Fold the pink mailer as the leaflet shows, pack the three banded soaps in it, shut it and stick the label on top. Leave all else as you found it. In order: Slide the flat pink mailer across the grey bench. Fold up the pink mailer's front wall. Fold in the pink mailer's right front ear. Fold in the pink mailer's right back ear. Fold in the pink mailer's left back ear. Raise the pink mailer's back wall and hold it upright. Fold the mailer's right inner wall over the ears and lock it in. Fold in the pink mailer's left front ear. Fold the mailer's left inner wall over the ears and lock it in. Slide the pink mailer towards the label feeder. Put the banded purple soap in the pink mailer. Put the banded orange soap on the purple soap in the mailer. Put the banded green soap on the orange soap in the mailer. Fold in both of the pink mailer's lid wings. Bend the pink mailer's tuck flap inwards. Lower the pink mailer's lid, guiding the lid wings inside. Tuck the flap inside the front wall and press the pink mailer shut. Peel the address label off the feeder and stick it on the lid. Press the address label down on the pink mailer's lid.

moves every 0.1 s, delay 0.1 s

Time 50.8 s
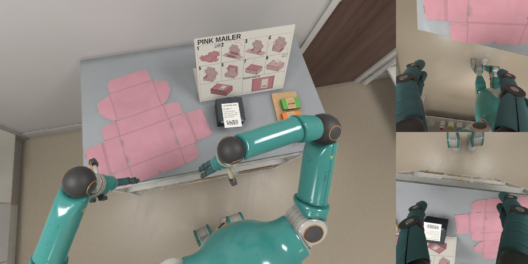C572 R519699282500600499406500465126t500425646i512574647m488574647e590655302 L428694262500600500594500534126t500575645i512426647m488426647e406664198

hold
R500498500e498502502 L500498500
R500492499e495505506 L500492500e498500503
R500485499501500500500e493502507 L501485499e496497506
R500479499e493496506 L500479499501500500500e497490505
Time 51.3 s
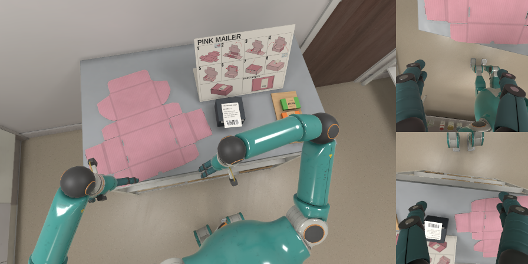C572 R519696281500600500406500465126t500425646i512574647m488574647e589656303 L428691262499600500594501535126t500575645i512426647m488426647e405664198

R500474499e494491503 L500473499e499484503
R500473499500500500500e495488500 L501473499e501482504
R500476500e497486498 L501476499e501482503
R501479499501500500500e499485498 L500478499e501481500
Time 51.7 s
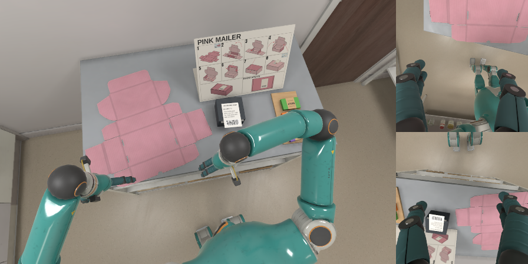C572 R519685281500600500406500465126t500425646i512574647m488574647e586653304 L428679261499600501594500535126t500575645i512426647m488426647e405658200

R500477499e500483496 L500477499501500501500e502478498
R500478499e500482495 L501478499e503478498
R500480499e501483494 L501480500e503479498
R500481500e502483493 L500481500e503480498
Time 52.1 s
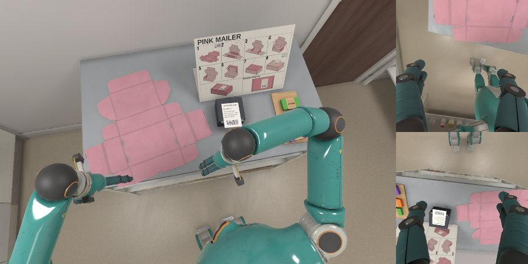C572 R519675281500600501406500465126t500425646i512574647m488574647e586645302 L429669261498600502594501535126t500575645i512426647m488426647e406648200

R500479500501500500500e502483492 L500480500e504479497
R500481500e502484491 L500481500e505480497
R500485500500500500500e502488491 L500485500e505484498
R500488501499500500500e502491490 L499489501499500499500e505486499
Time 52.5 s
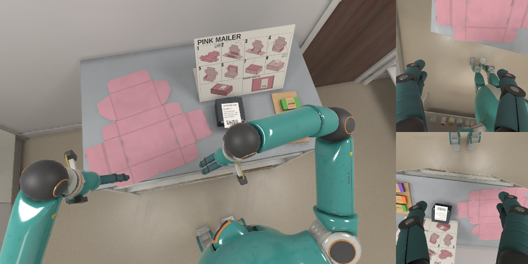C572 R519667281500600502406500465126t500425646i512574647m488574647e586637299 L429661261498600502594501535126t500575645i512426647m488426647e408639199

R499493503499500500500e503494489 L499494503e507485498
R499502504498500499500e499504495 L499502504498500499500
R499505503e497508501 L499505503
L499504502
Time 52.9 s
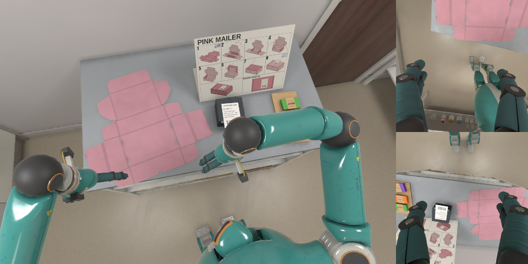C572 R519664282500600499406500465126t500425646i512574647m488574647e587635295 L428659262500600499594500535126t500575645i512426647m488426647e410633198

hold
hold
hold
B500502499
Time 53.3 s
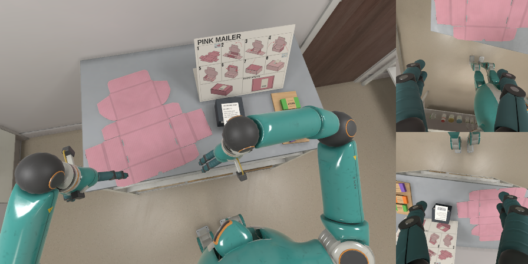C572 R519664282500600499406500465126t500425646i512574647m488574647e586637296 L428659262500600500594500535126t500575645i512426647m488426647e410634199

B500505498
B501509497
B502514496
B502518494
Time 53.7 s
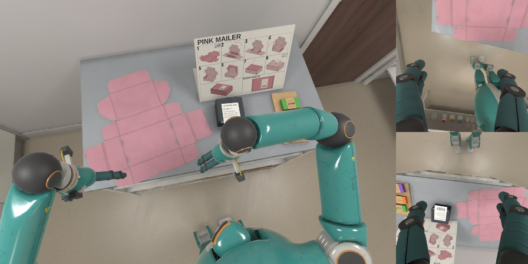C572 R517664281500600499406500466126t500425646i512574647m488574647e585637295 L426659262500600500594500534126t500575645i512426647m488426647e408634199

B502521493
B502524492
B502528490
B503530489
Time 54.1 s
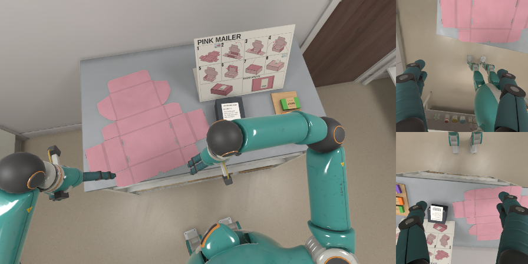C572 R510664279500600499405500468126t500425646i512574647m488574647e578636292 L418659262500600500595500532126t500575645i512426647m488426647e399634199

B503532489
B504534489
B504536488
B504537487
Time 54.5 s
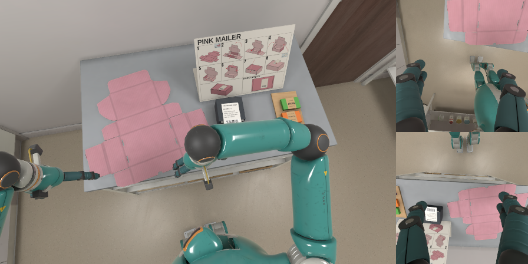C572 R500664277500600499404500471126t500425646i512574647m488574647e567636287 L408659263500600500596500529126t500575645i512426647m488426647e386634201

B503537487
B503537487
B504536488
B504535488
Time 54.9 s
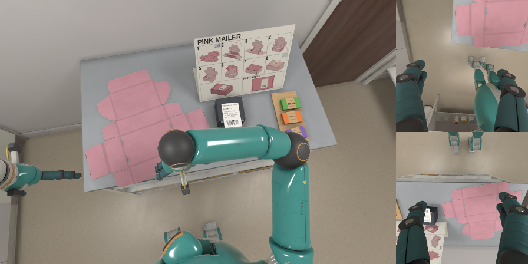C572 R485664274500600500403500475126t500425646i512574647m488574647e555636281 L393659264500600500597500524126t500575645i512426647m488426647e370634203

B504534488
B503533489
B503530490
B502527491
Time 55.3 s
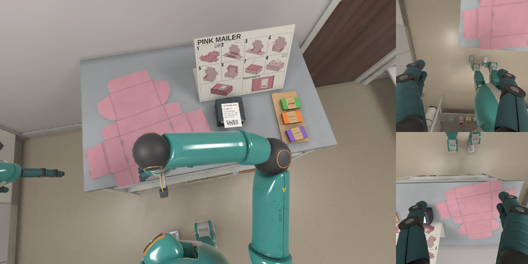C572 R473664273500600499402500479126t500425646i512574647m488574647e543636277 L381659266500600500598500521126t500575645i512426647m488426647e356634205

B502523492
B502520493
B502517494
B501513496
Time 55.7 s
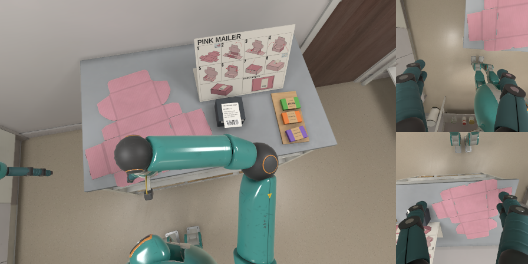C572 R466664272500600500402500481126t500425646i512574647m488574647e535636275 L373659267500600500598500519126t500575645i512426647m488426647e346634207

B501508497
B501504498
hold
hold
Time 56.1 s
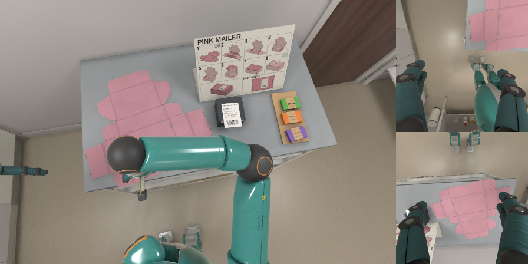C572 R463664272500600500402500482126t500425646i512574647m488574647e532636274 L370659268500600500598500518126t500575645i512426647m488426647e342634208

hold
hold
hold
hold
hold
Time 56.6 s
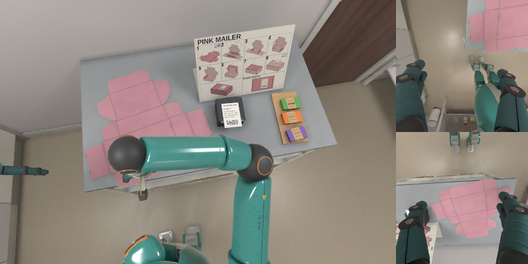C572 R463664272500600500402500482126t500425646i512574647m488574647e532636274 L371659268500600500598500518126t500575645i512426647m488426647e342634208

R500500501
R498501503501501501500
R497503506502502502500
R496504509503502503500
R495505513505502504500
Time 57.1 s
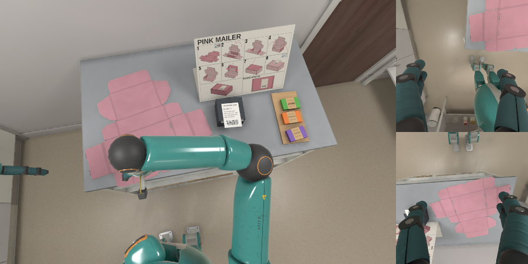C572 R463665273499600501401499483126t500425646i512574647m488574647e532637274 L371659268500600500598500518126t500575645i512426647m488426647e342634208

R493506517506503506500
R492506520507504507500
R491506524508504507500
R491507528510504508500
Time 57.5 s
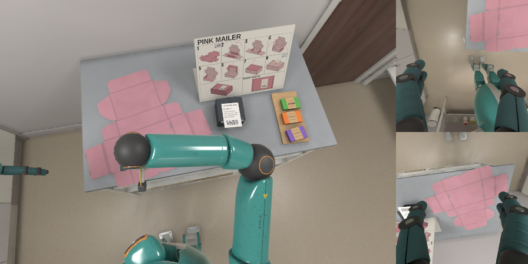C572 R460667281491599510401492488126t500425646i512574647m488574647e534639274 L371659268500600500598500518126t500575645i512426647m488426647e342634208

R491506531511505509500
R492505534513504509500
R493504537514504509500
R493503539516503510500
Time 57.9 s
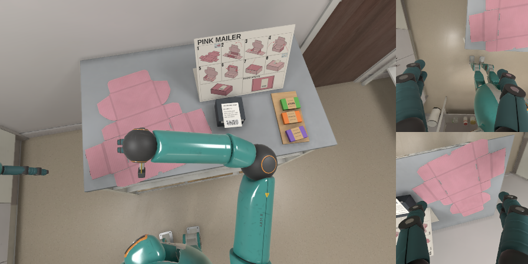C572 R456670295480594527402482492126t500425646i512574647m488574647e537643275 L371659268500600500598500518126t500575645i512426647m488426647e342634208

R494500541518502510500
R496497542519502510500
R497495542520501509500e514508499
R499493541522499508500
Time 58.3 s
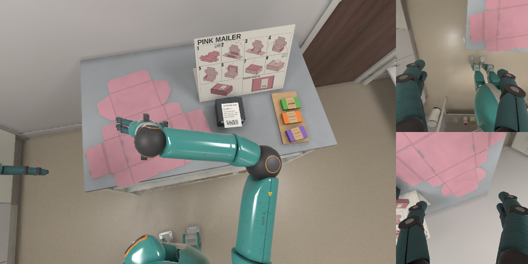C572 R453670314469580551405470490126t500425646i512574647m488574647e542648275 L371659268500600500598500518126t500575645i512426647m488426647e342634208

R500489538523498507500
R501488535524497506500
R502486532526495505500
R502486526526493503500
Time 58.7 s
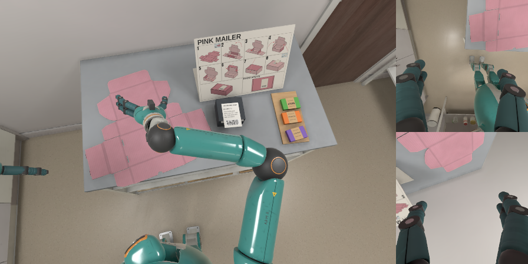C572 R453665332460555574409466476126t500425646i512574647m488574647e547652275 L371659268500600500598500518126t500575645i512426647m488426647e342634208

R502485519527492501500
R501486513527491499500e516512496
R500489506527489497500e516510495
R498491500527488495500e515512495
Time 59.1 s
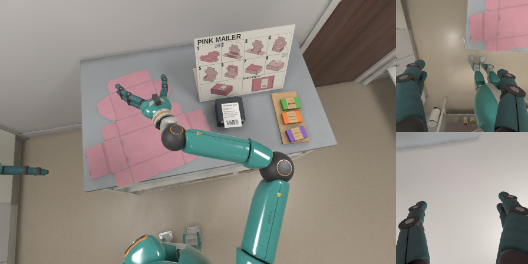C572 R454659341452525584413476457126t500425646i512574647m488574647e554658273 L371659268500600500598500518126t500575645i512426647m488426647e342634208

R496492495528487493500e513514495
R494493490528486491500e512513496
R491493487528486489500e510511496
R487496484529485487500e506511498
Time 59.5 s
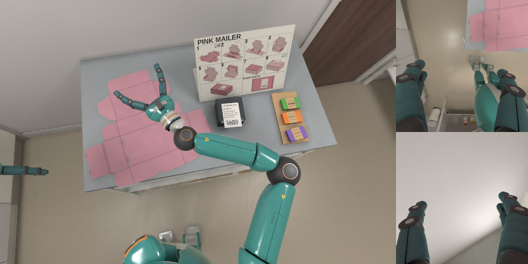C572 R452653340435494576424512436126t500425646i512574647m488574647e560663271 L371659268500600500598500518126t500575645i512426647m488426647e342634208

R484496480530485484500e503508498
R481506477530485481500e499507500
R478510474531484479500e496503502
R477521475530484476500e494503503
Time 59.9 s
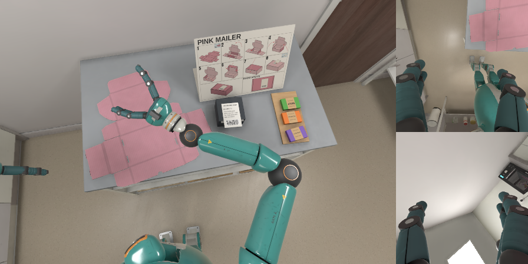C572 R444652331417483553448558437126t500425646i512574647m488574647e562666270 L371659268500600500598500518126t500575645i512426647m488426647e342634208

R479528476529485475500e493501503
R484533479528486474500e493499503
R491540485526487472500e493500503
R497545492525489471500e493500503
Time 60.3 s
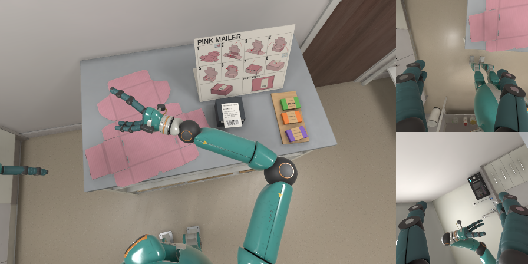C572 R434664320404501528490593465126t500425646i512574647m488574647e559667272 L371659268500600500598500518126t500575645i512426647m488426647e342634208

R502545498524490471500e493499503
R507545504522492472500e493499503
R512542510521493472500e493498502
R517538514520495473500e493498502
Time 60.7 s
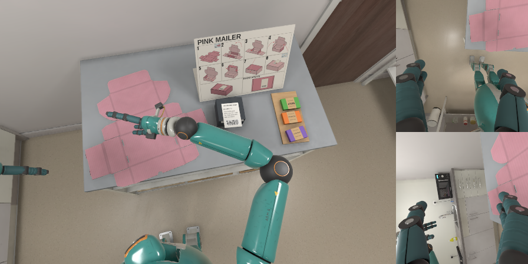C572 R435685318408535520536593501126t500425646i512574647m488574647e556667273 L371659268500600500598500518126t500575645i512426647m488426647e342634209

R521535517518497474500e494498502
R523532520517498474500e494499502
R524525522516498476500e494498502
R525520522514499478500e495498502
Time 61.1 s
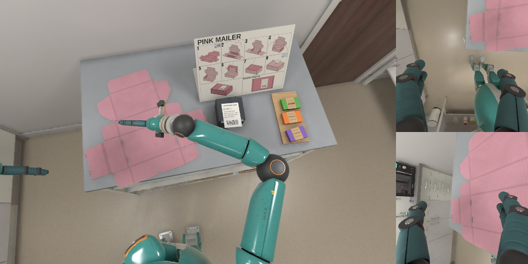C572 R444702325427562529569567527126t500425646i512574647m488574647e553667274 L371659268500600500598500518126t500575645i512426647m488426647e342634208

R525516521512501479500e495499502
R525512520511502481500e495499501
R523508519510501483500e496499501
R521506517509501485500e496499501
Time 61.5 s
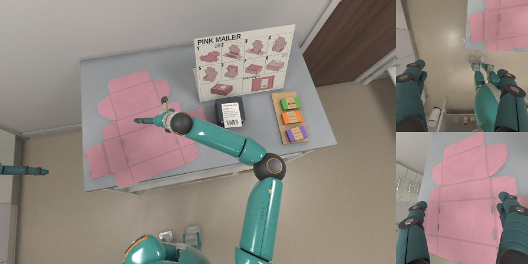C572 R454709334447575540584539537126t500425646i512574647m488574647e551666275 L371659268500600500598500518126t500575645i512426647m488426647e342634208

R519505514508502487500e496500501
R516500513507502489500e497499501
R513501510505502491500e497500501
R510502507504502493500e498500501
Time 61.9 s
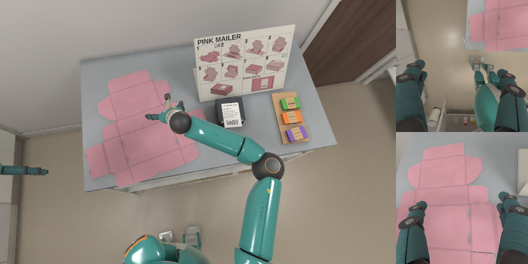C572 R465711342467579552591512538126t500425646i512574647m488574647e550666275 L371659268500600500598500518126t500575645i512426647m488426647e342634208

R508499506503501495500e499499500
R505500503501500497500
hold
R500500500
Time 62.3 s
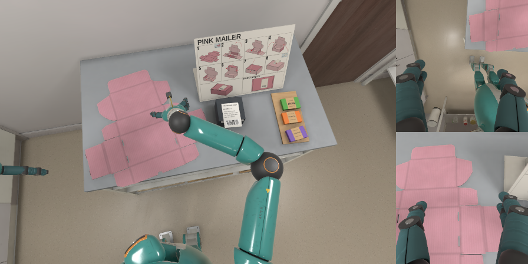C572 R469712344475579556593503537126t500425646i512574647m488574647e549666275 L371659268500600500598500518126t500575645i512426647m488426647e342634208

hold
hold
R498510506 L504509508502499501500e501497499
R495523512 L509519517505498501500e501499501
R492537518 L513530527508498502500e501506508
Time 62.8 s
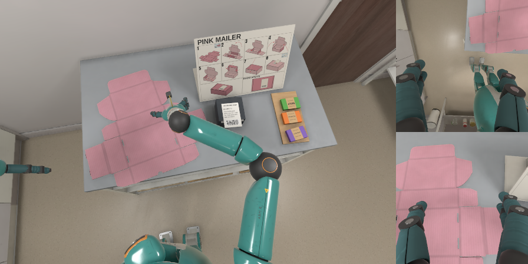C572 R468715346475579556593503537126t500425646i512574647m488574647e548667275 L372662270499600502598501519126t500575645i512426647m488426647e342633208

R491544522501500500500 L516538534510497503500e501511512
R494545516 L518541536511496503500
R498537507 L519541536512496502500
R500527502 L519541535512497502500
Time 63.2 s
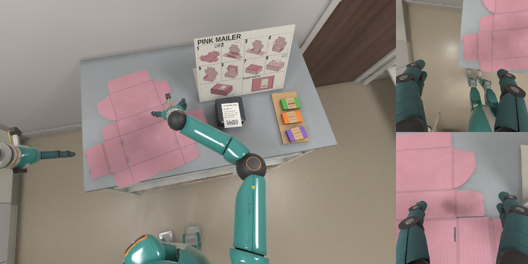C572 R465733354475579556593503537126t500425646i512574647m488574647e540677277 L379678285495598517597501524126t500575645i512426647m488426647e343637214

R500518500 L518541536511497503500
R500512500 L518542536511496503500
R500508500 L518542536512496503500
R500504500 L518542536512497503500
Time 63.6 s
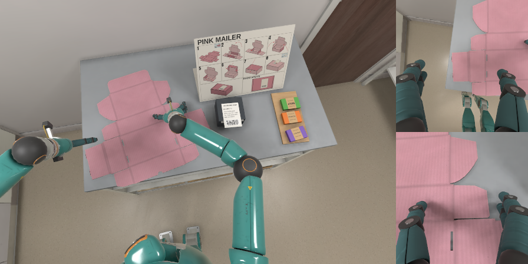C572 R465741354475579556593503537126t500425646i512574647m488574647e538681276 L388697301490594533596500528126t500575645i512426647m488426647e347645223

L518542537512497503500
L518543537511496503500
L518542536511496503500
L518542536512497503500
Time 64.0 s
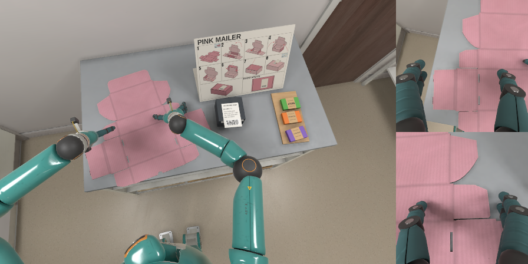C572 R465742354475578557593503537126t500425646i512574647m488574647e538682276 L396715318484587547594499533126t500575645i512426647m488426647e354656235

L517542534511497503500
L511542523508497502500e520525515
L504539511
L499529504502500500500
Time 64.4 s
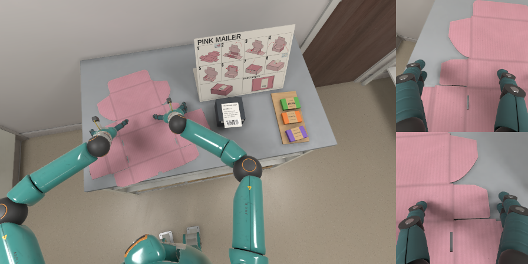C572 R465742354475579557593503537126t500425646i512574647m488574647e538682276 L403733330480579557593497536126t500575645i512426647m488426647e364668244

L498519501501500500500
Rm500499500 L499512500
L500508500
hold
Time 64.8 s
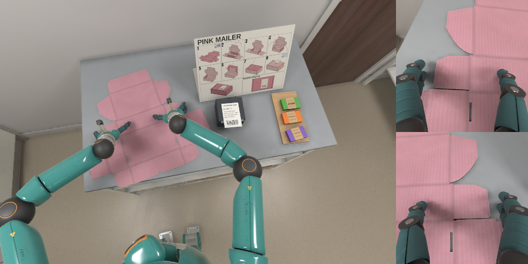C572 R465742354475578557593503537126t500425646i512574647m488574647e538682276 L403741330480579558593497536126t500575645i512426647m488426647e366674244

L500501500
hold
hold
R500502500 L500502500
R500504500 L500504500
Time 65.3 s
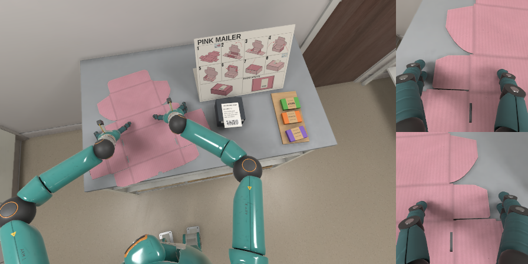C572 R465742354475578557593503537126t500425646i512574647m488574646e538682276 L403742330480579558593497536126t500575645i512426647m488426647e366674244

R500506500 L500505500
R500507500 L500506500m500501500
R501507500m500499501 L499506500
Lm500502501
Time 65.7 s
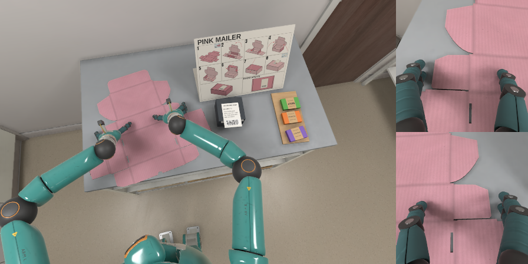C572 R465742354475578557593502537126t500425646i512574647m488575646e538682276 L403743330479579558593498536126t500575645i512426647m488425646e367675244

Rm500497502
Lm500502501
R502506500 L499505499m500503501
R501504497m500496502 L503504496
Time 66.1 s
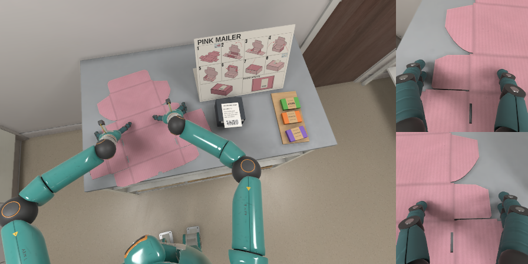C572 R465742354476578558593501538126t500425646i512574647m488575646e537682276 L403743330479579558593499536126t500575645i512426647m488425646e367675245

R500503493 L507503492
R499501490 L510501490501498498500m500504502
R499499489m500494502 L510500490
R502499487499501502500m500493502 L508500490500500498500m500506502
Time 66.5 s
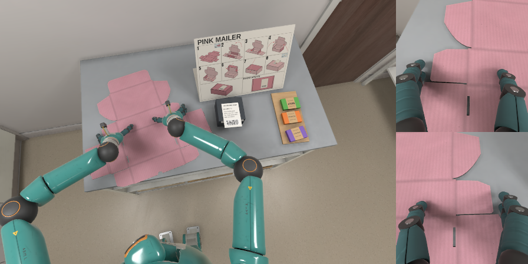C572 R464742351476578557593501538126t500425646i512574647m488577646e539682276 L406743327478578558593499537126t500575645i512426647m488424646e367675245

R504500485499502502500m500493502 L505501489500502498500m500506502
R506500479499504501500 L505501485500503498500m500505502
R508501475499505501500 L506502482500503499500
R509502473500504501500 L506503481500504499500
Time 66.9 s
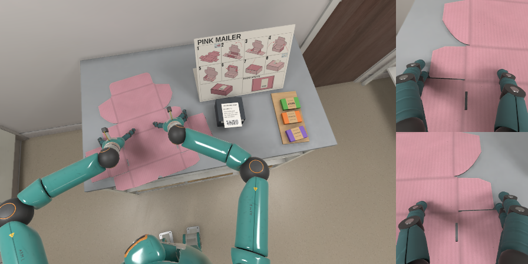C572 R466742344477579557594502535126t500425646i512574647m488572647e544682275 L408742323481579559594498534126t500575645i512426647m488427647e365674243

R510502473500504501500m500499500 L506503481500504499500
R509502473499505501500 L506503480500504499500m500502501
R509502473499505501500m500500499 L506503480500503499500
R509502472499505500500m500501500 L507503481499503499500
